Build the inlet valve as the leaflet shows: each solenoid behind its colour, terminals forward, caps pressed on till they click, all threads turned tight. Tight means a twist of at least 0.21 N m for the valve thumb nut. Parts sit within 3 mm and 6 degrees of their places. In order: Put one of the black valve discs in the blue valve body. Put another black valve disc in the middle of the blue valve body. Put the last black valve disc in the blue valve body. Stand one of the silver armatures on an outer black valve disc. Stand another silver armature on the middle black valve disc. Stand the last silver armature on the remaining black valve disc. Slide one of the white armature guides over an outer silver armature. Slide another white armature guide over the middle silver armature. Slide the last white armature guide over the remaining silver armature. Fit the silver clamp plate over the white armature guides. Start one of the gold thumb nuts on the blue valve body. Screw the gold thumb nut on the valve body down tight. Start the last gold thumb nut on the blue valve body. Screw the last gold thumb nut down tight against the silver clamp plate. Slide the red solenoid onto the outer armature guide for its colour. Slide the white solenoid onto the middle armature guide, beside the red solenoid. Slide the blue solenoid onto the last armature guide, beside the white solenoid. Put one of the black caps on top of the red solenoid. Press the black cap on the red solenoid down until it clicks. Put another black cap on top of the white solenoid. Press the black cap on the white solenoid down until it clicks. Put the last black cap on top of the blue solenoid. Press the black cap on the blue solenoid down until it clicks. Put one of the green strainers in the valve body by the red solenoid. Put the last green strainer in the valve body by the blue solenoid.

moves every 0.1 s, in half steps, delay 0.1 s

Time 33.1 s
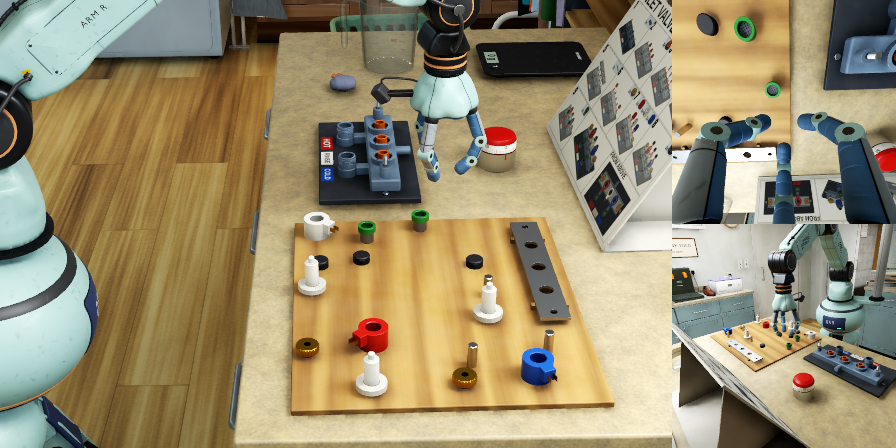C530 R540685605500600501551499586035t500475646i523513646m478513646e463586585

R525488392499512499500
R527488391499512499500
R527488394499512501500
R524490397499512501500
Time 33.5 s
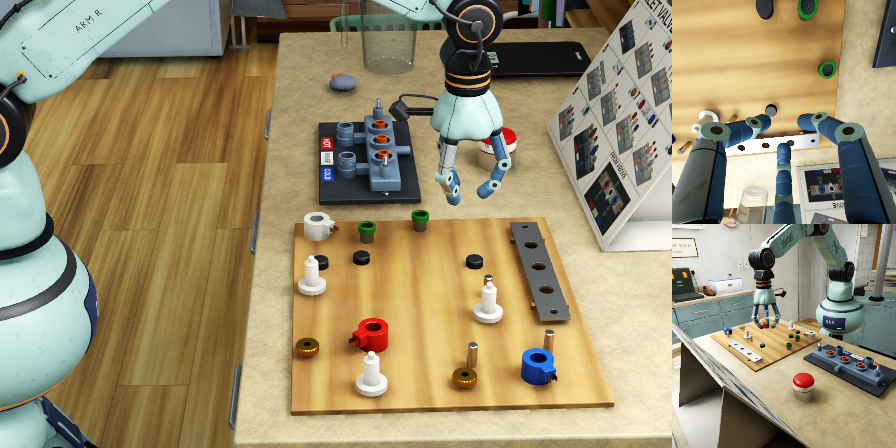C530 R546683582501600501558499581035t500475646i523513646m478513646e465586575

R521498411499508499500
R517510429499504499500
R513532453
R507552473500502500500
